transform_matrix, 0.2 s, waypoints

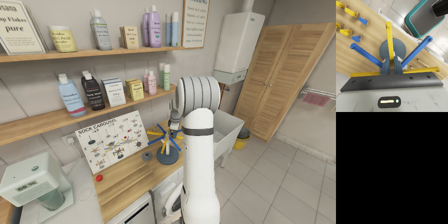R 534 -163 1110, 1 0 -100, -80 60 0, 11. Base. Camera 6 115 1658, 78 -34 -52, -40 -92 0
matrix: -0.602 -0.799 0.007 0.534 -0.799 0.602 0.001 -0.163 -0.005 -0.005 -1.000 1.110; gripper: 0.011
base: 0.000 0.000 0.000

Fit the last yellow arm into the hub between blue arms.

matrix: -0.593 -0.805 0.001 0.534 -0.805 0.593 -0.006 -0.163 0.004 -0.005 -1.000 1.108; gripper: 0.026
base: 0.000 0.000 0.001
